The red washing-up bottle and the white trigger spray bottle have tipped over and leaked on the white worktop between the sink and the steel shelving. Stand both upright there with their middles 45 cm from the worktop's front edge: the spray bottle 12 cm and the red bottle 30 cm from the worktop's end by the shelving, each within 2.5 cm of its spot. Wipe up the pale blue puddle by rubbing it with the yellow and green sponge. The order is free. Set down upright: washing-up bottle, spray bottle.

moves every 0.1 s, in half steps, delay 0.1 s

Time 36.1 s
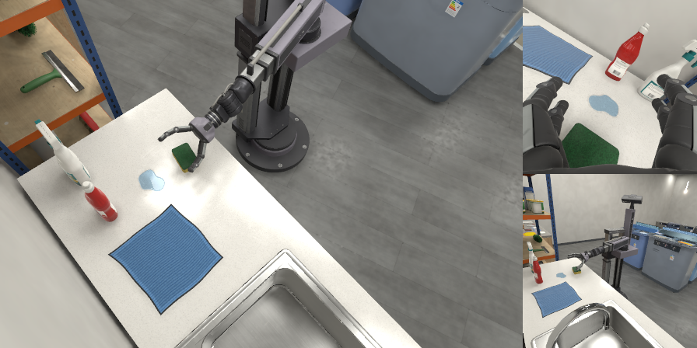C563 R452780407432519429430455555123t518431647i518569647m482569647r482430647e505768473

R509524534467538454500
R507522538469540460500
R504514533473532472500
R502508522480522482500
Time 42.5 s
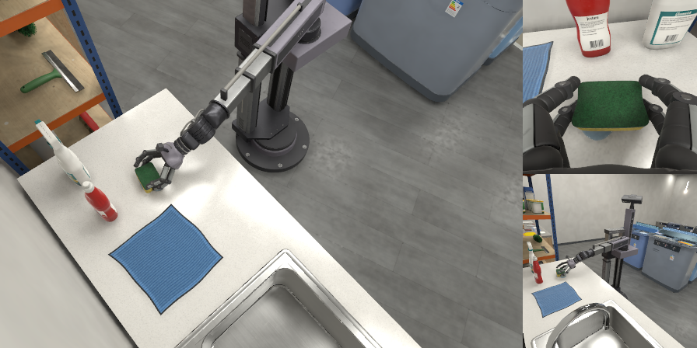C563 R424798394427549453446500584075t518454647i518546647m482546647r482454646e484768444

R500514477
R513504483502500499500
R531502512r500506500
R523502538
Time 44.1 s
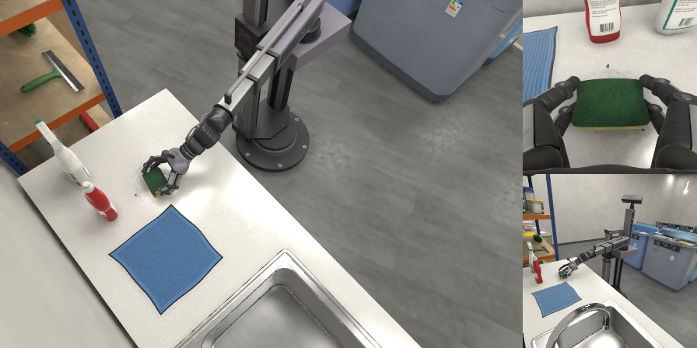C563 R432801392429554455446500584075t518454647i518546647m482546647r482454646e487768440

R491500562
R466502551
R448502538
R438500517m500495499
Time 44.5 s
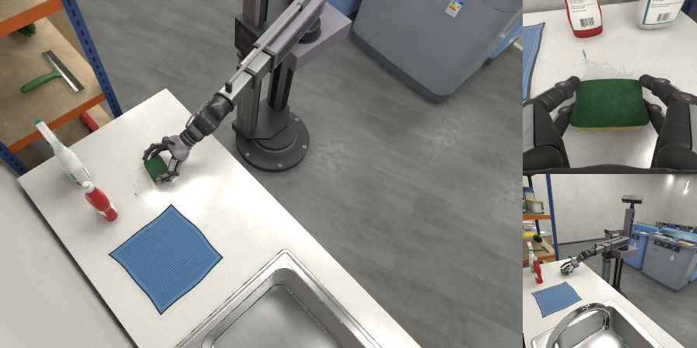C563 R428801404429554455446500584075t518454647i518546647m482546647r482453646e487768452

R435500497
R439500476
R447500460
R461500447
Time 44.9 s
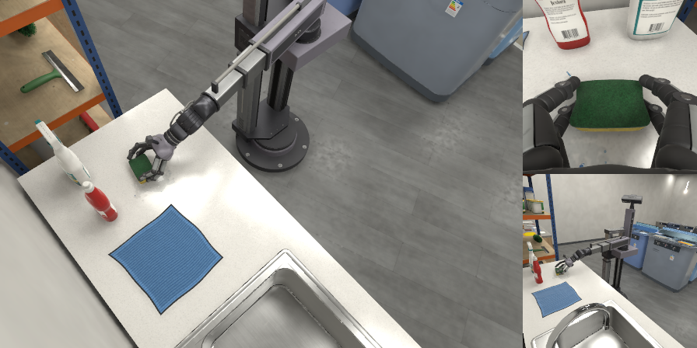C563 R415801403429554455446500584075t518454647i518546647m482546646r482454646e475768452

R474500438
R494500436m500495500
R513500436
R532500445
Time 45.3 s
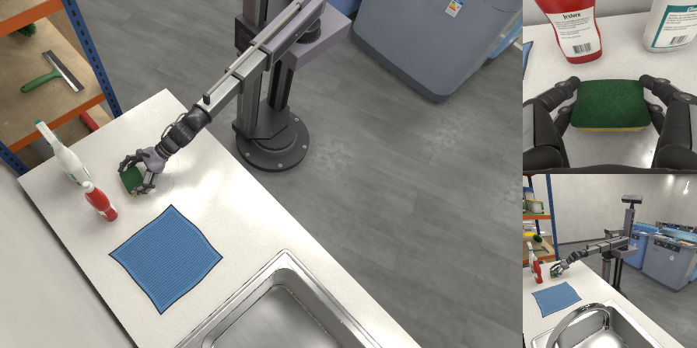C563 R411801389429554455446500584075t518454647i518546647m482546646r482454646e469768439

R547500455
R559500471r500506501
R565500488
R566500509
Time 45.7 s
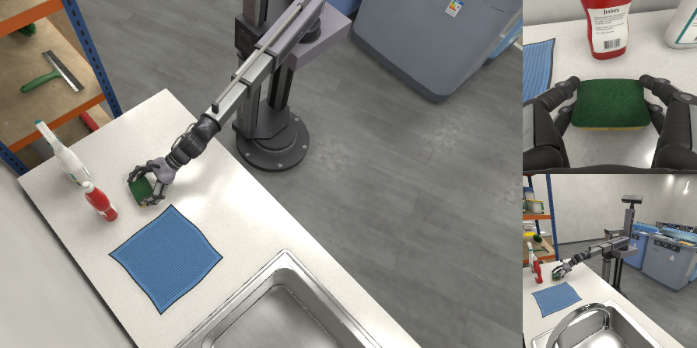C563 R422801381429554455446500584075t518454647i518546647m482546646r482454647e477768431

R564500524m500495501
R553500538r500506500
R544500548
R528500558m500494500
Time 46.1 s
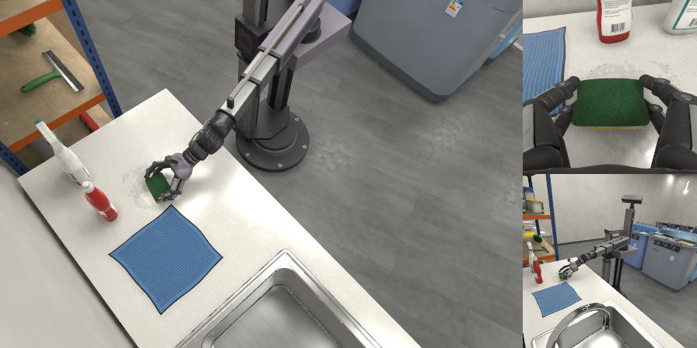C563 R435801387429554455446500584075t518454647i518546647m482547647r482454647e490768436

R514502564r500506499
R492502564m500494500
R475500560
R459500548
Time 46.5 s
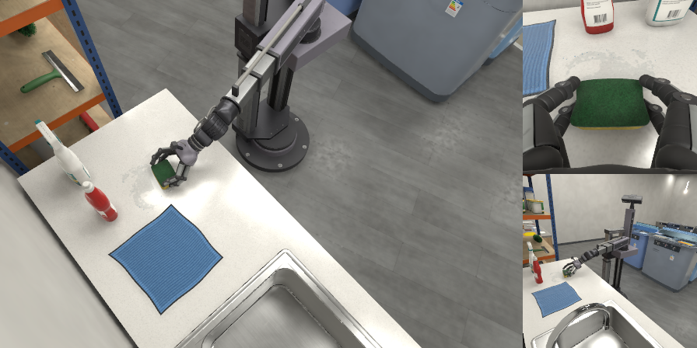C563 R436801401429554455446500584075t518454647i518546647m482546647r482454647e493768449

R444500534
R435502516
R437500496m500494499
R438500479
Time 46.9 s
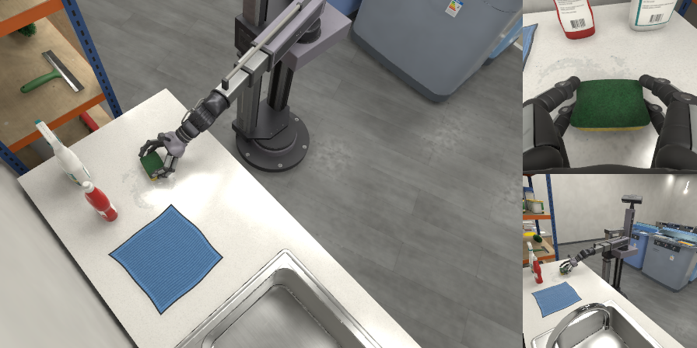C563 R424801407429554455446500584075t518454647i518546647m482546647r482454646e484768455

R447500462r500505500
R457500449
R477500439
R499500437m500495500
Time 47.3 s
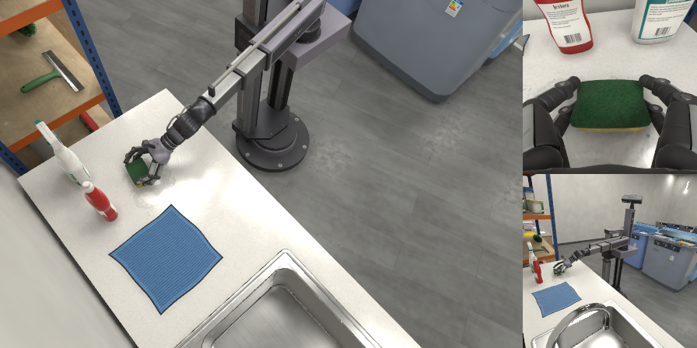C563 R414801398429554455446500584075t518454647i518546647m482546646r482454646e473768448

R522500440
R544500457
R559500478
R558500507m500494501
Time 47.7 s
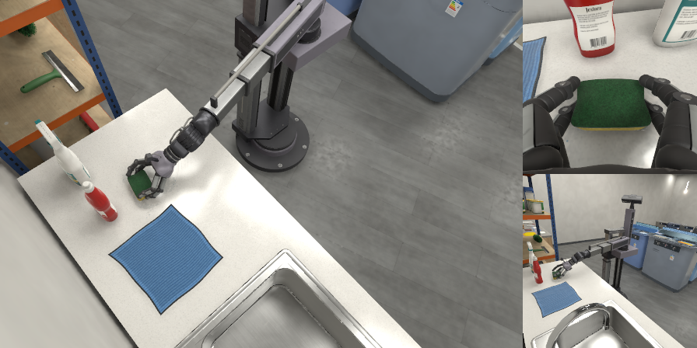C563 R420801387429554455446500584075t518454647i518546647m482546646r482454646e476768436

R550500533
R544490546496500505500
R545472547491500512500
R546466545490500518500r500504500
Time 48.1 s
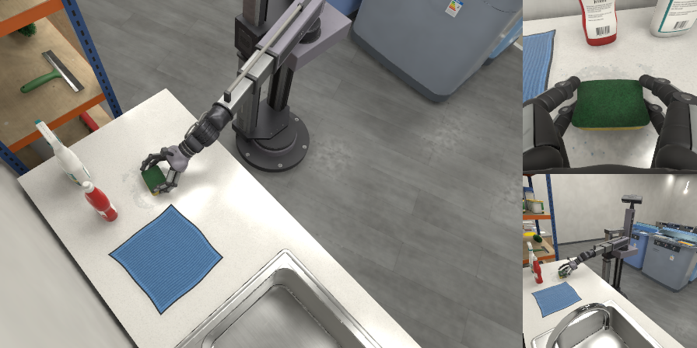C563 R431800394428551454446500584075t518454647i518546647m482546647r482454646e487768442

R548470548491500515500
R550480551494500509500
R554488554497500507500
R554494554r500505501
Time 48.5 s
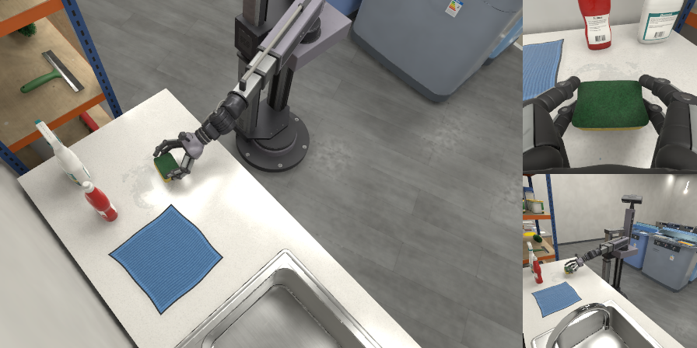C563 R441794405423542451446500584075t518454647i518546647m482546647r482454646e499768455

R554498554498500501500
R546498549m500494499
R532500534
R519500519r500507500
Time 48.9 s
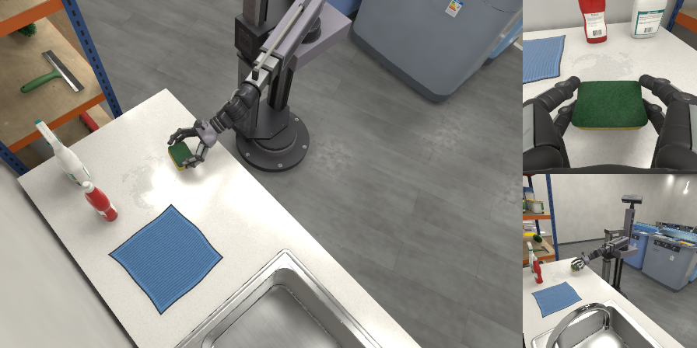C563 R452793416423540451446500584075t518454647i518546647m482545647r482453647e510768467

Rm500495500
hold
Rr500507499
Rm500495500
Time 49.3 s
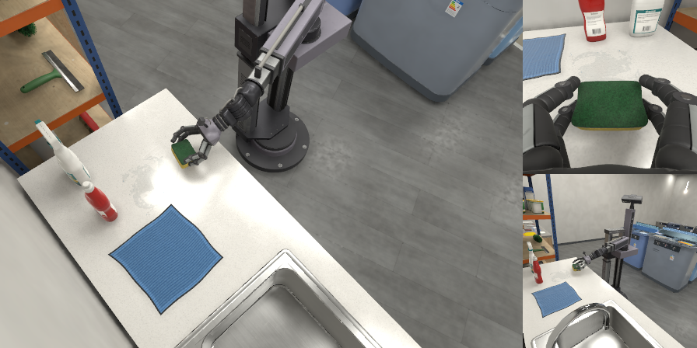C563 R453793417423540451446500584075t518454647i518546647m482546646r482453647e512768470

R500500500m500495500r500507499
hold
hold
hold
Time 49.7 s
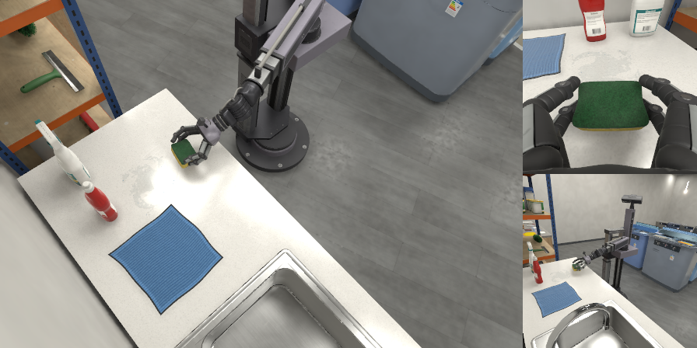C563 R453793417423540451446500584075t518454647i518546647m482546646r482455646e512768470

Rm500495500r500505500
R500506500503498498500
R499520498506498491500
R496530498509500488500
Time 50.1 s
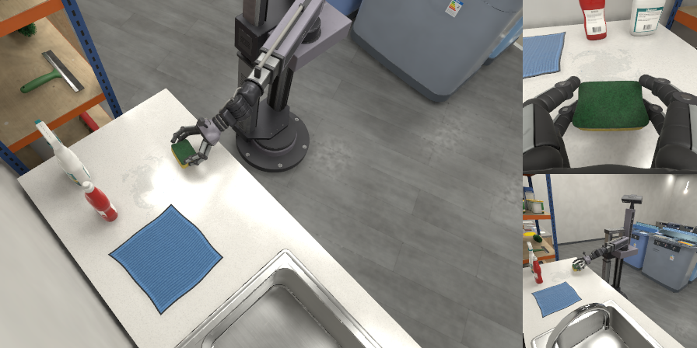C563 R453794417424542451446500584075t518454647i518546647m482546646r482455646e512768470

R496534498509500485500
R499528498509500488500r500505500
hold
Rr500504500
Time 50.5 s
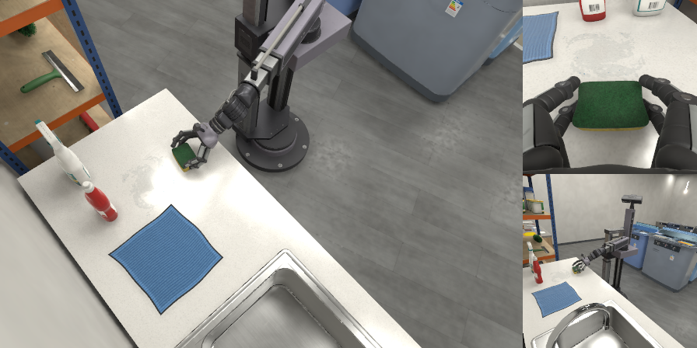C563 R453800417428552454446499584075t518454647i518546647m482546646r482455646e509768467

R500502500
hold
Rt500495500i500505500m500501501r500499501
Rt500489500i500511500m500508501r500492501
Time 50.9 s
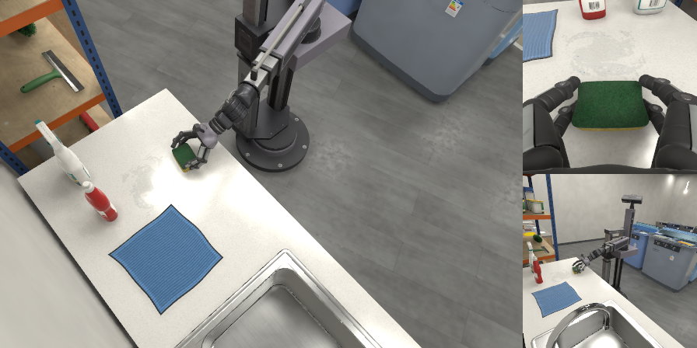C563 R453800417428553454446499584076t518454647i518546647m482546647r482454646e509768467

Rt500487500i500513500m500513501r500488501
Rm500512500r500489500
Rm500508499r500492499
Rm500502499r500497499
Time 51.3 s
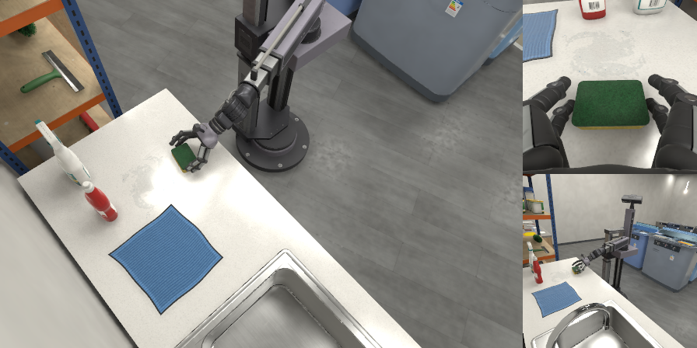C563 R453800417428553454446499584101t518441647i518559647m482560648r482441647e509768467

Rm500499499r500500499
hold
R502494499497500502500t500496500i500504500m500503500r500497500
R507482500494500509500t500490500i500510500m500510500r500491500
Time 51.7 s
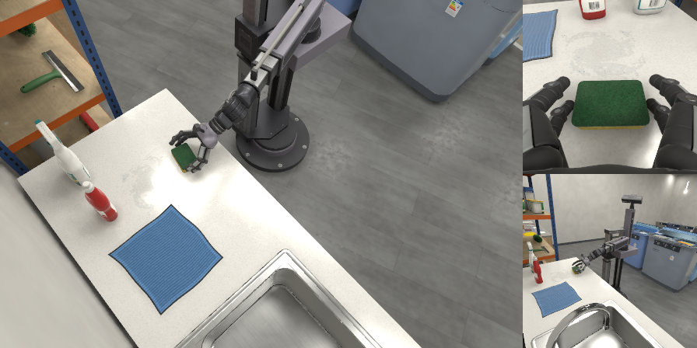C563 R453800416428552454446500584103t518441647i518559647m482560647r482440646e509768467

R517470501491500515500t500486500i500514500m500514500r500486500
R529456501486500520500
R540452501485498521500
R553456498486492520500
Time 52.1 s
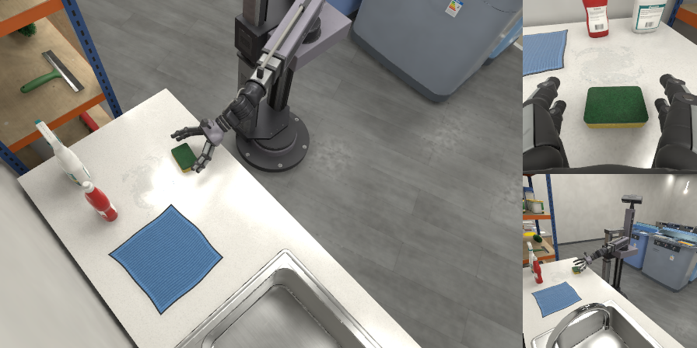C563 R457793417423540450446500584126t519426647i518574647m482574646r482426646e514768469

R563462496489486516500
R566470497491482512500
R568478496494478509500
R571484494494476506500
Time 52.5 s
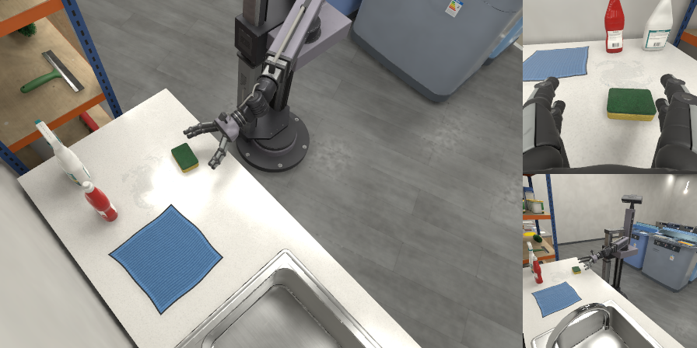C563 R471785416426527439437500577126t519426647i518574647m482574647r482426646e525768475

R562490495498478504500
R545496496498484501500
R527498498500490500500
R511500498500494500500
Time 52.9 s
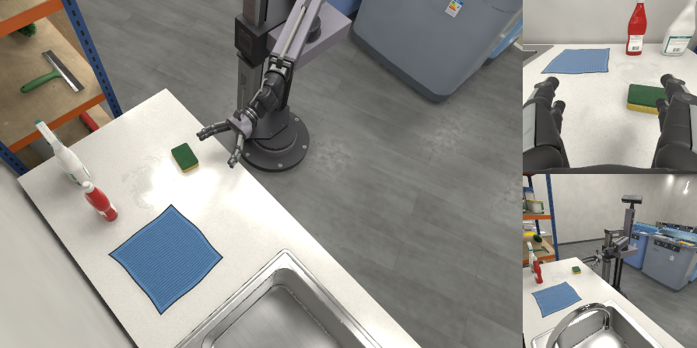C563 R483783415434524429427500568126t519426647i518574647m482574647r482426646e532768482

hold
R498500501
hold
hold
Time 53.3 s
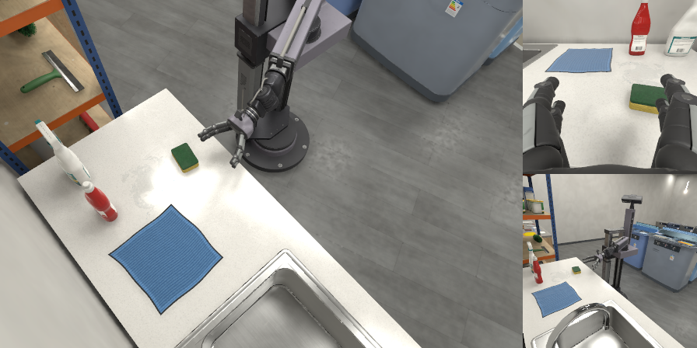C563 R484783414435524428425500567126t519426647i518574647m482574647r482426646e532768482

hold
hold
hold
hold
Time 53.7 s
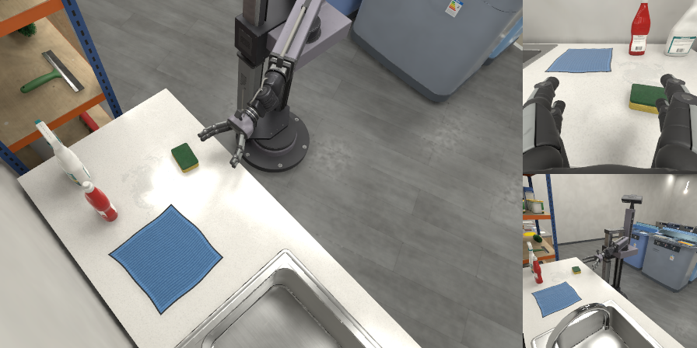C563 R484783415435524428425500567126t519426647i518574647m482574647r482426646e532768482

hold
hold
hold
hold
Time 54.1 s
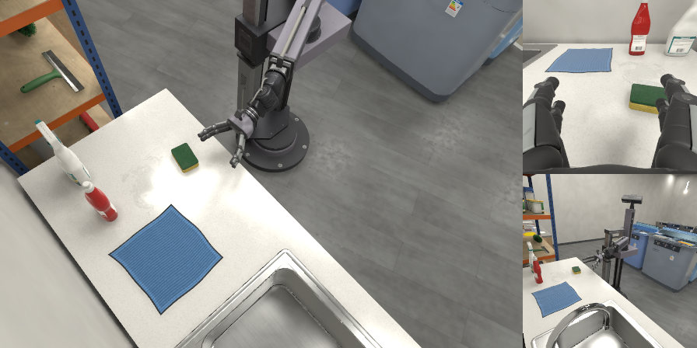C563 R484783415435524428425500567126t519426647i518574647m482574647r482426646e532768482

hold
hold
hold
hold
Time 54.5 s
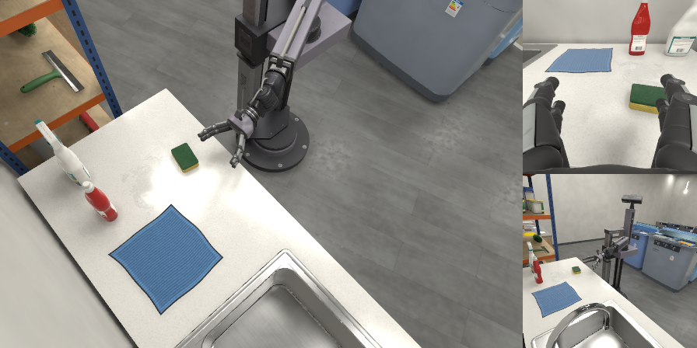C563 R484783415435524428425500567126t519426647i518574647m482574647r482426646e532768482

hold
hold
hold
hold
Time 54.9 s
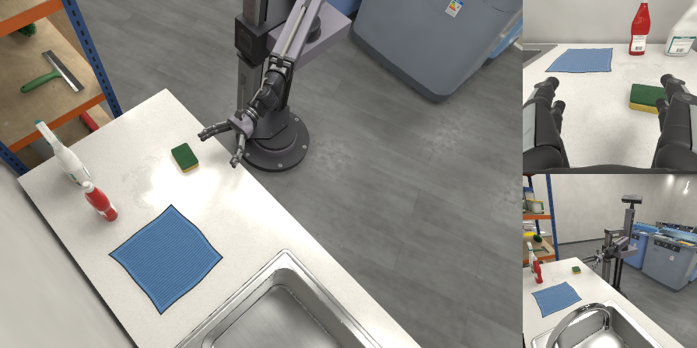C563 R484783415435524428425500567126t519426647i518574647m482574647r482426646e532768482

hold
hold
hold
hold
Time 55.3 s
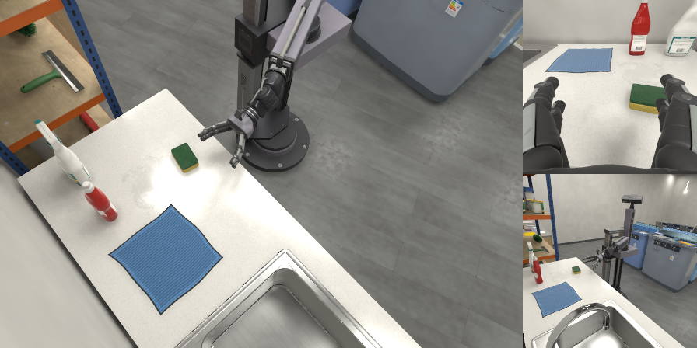C563 R484783415435524428425500567126t519426647i518574647m482574647r482426646e532768482

hold
hold
hold
hold
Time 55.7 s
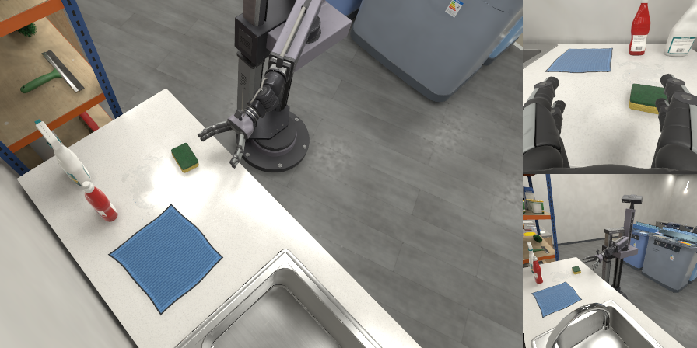C563 R484783415435524428425500567126t519426647i518574647m482574647r482426646e532768482

hold
hold
hold
hold
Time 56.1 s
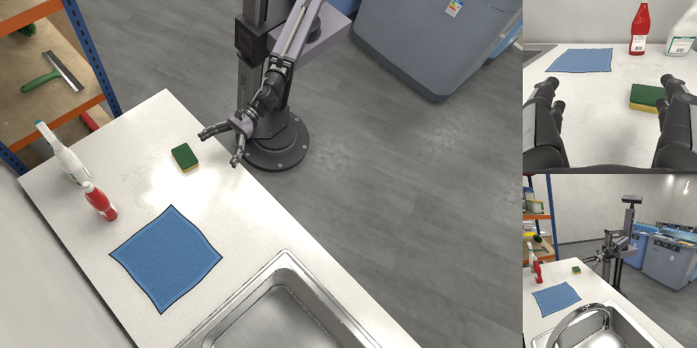C563 R484783415435524428425500567126t519426647i518574647m482574647r482426646e532768482

hold
hold
hold
hold
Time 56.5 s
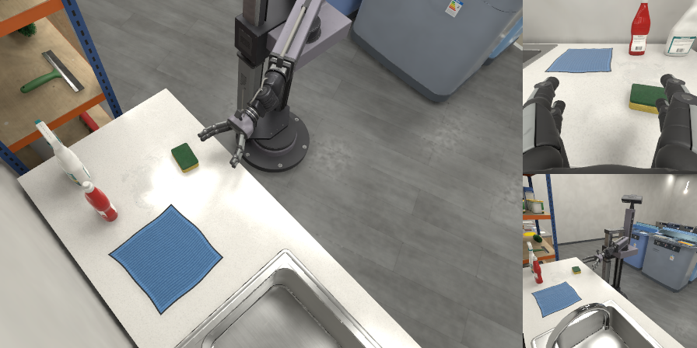C563 R484783415435524428425500567126t519426647i518574647m482574647r482426646e532768482

done
